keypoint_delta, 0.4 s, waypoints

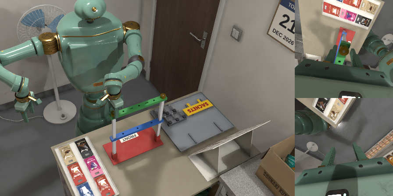R -516 1192 1042, 0 100 -1, -16 0 -99, 55. L -93 1144 1042, 0 100 0, -55 0 83, 41. Base. Camera 1543, 5 70 71, 100 -7 0

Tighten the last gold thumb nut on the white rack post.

L499500500491499492510499507 B500500500
